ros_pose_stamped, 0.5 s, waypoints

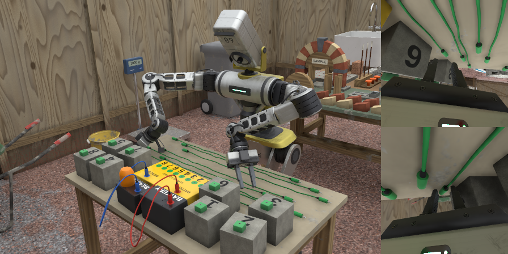R 459 -362 16, 36 -61 -71, 86 51 0, 31. L 426 278 67, 42 57 -71, -81 59 0, 34. Base. Camera 1355 965 724, -65 -67 -35, -70 71 -5
right_pose: {position: {x: 0.4594, y: -0.3623, z: 0.0156}, orientation: {x: 0.458, y: 0.802, z: -0.190, w: 0.333}}
right_gripper: {position: 0.0307}
left_pose: {position: {x: 0.4258, y: 0.2778, z: 0.0672}, orientation: {x: -0.421, y: 0.822, z: 0.173, w: 0.341}}
left_gripper: {position: 0.0336}
base: {forward: 0.0000, left: 0.0000, turn_left: 0.000}

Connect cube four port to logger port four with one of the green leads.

right_pose: {position: {x: 0.4577, y: -0.3590, z: 0.0149}, orientation: {x: 0.458, y: 0.802, z: -0.190, w: 0.333}}
right_gripper: {position: 0.0000}
left_pose: {position: {x: 0.4260, y: 0.2777, z: 0.0674}, orientation: {x: -0.422, y: 0.822, z: 0.172, w: 0.342}}
